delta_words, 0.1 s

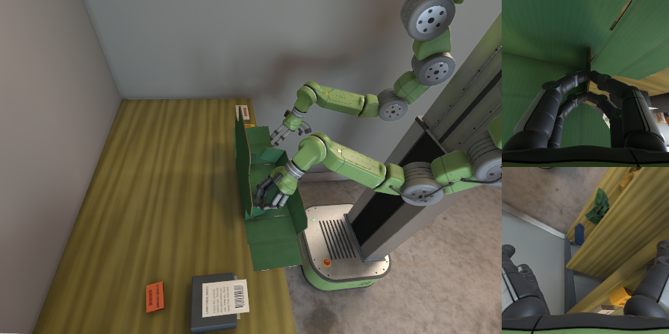R 202 776 835, -24 97 -3, -70 -20 -69, 126, tips 18 -101 127, 18 102 129, -18 101 130, -18 -98 133. L 80 694 436, -55 79 -27, 46 2 -89, 0, tips 19 12 145, 18 -1 146, -18 -1 144, -18 8 144. Base. Camera 1546, 5 76 65, 100 -7 0

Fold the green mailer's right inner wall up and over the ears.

R left 3 up 32 near 5 tipaway 1 ccw 3 tipright 4t500504503i500495504m500494504r500501500 L left 2 down 17 near 3 tipaway 1 tipright 6t500483491i500529480m500527483r500469484 B500500500
